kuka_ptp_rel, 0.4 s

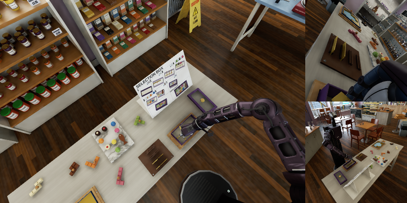R joints 96 40 -145 88 26 17 57, 509 -137 78, 7 15 -99, 43 89 17, 0, tips 13 34 104, 20 42 105, 4 42 105, -8 36 47, -18 35 43. Torso joints 771. Base. Camera 472 106 1008, 34 -27 -90, -72 -69 -6

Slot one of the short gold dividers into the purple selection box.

PTP_REL {A1 -1.06, A2 -2.34, A3 -1.25, A4 -2.73, A5 -0.54, A6 1.52, A7 0.56}
